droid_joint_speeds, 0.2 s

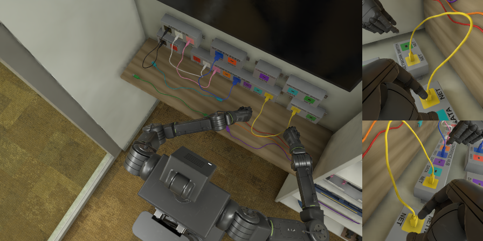R joints 32 57 -54 98 54 -15 -62, 591 -241 1014, 83 -13 -54, 16 99 1, 12, tips 13 22 104, 12 58 105, 5 36 61, -8 34 54, -18 33 47. L joints 28 20 -51 99 4 -42 -37, 575 4 1013, 84 16 -52, -18 98 1, 11, tips 13 -23 104, 13 -57 106, 6 -36 61, -8 -33 54, -18 -33 49. Torso joints 879. Base. Camera -27 -133 2504, 25 24 -94, 53 -84 -7

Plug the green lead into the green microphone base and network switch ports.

[-1.00, -0.34, 0.92, 0.59, -1.25, -0.46, 0.74, 0.86, 0.000, 0.000, 0.000, 0.000, 0.000, 0.000, 0.002, -0.003, 0.008, 0.000, 0.000, 0.000, -0.001, 0.000, 0.005, -0.86, 0.07, 0.24, 0.80, -1.03, -0.48, 0.36, 0.86, 0.000, 0.000, 0.000, 0.000, 0.000, 0.000, 0.000, 0.000, 0.000, 0.000, 0.000, 0.000, 0.000, 0.000, 0.000, -0.001, 0.000, 0.000, 0.00]
